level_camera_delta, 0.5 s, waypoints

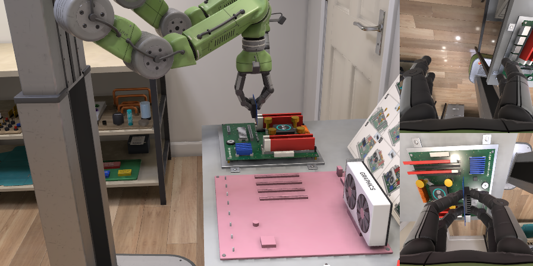R 127 455 1211, 0 100 0, -100 0 0, 6, tips 18 -10 145, 18 12 146, -18 12 146, -18 -10 146. L 173 420 1534, 0 100 0, 6 0 -100, 126, tips 18 74 147, 18 -74 147, -18 -74 147, -18 74 147. Base. Camera 588, -2 41 91, 100 4 0

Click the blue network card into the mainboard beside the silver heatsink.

R435524575501499501494t500528482i500458471m500459470r500541470 L500500500 B500500500
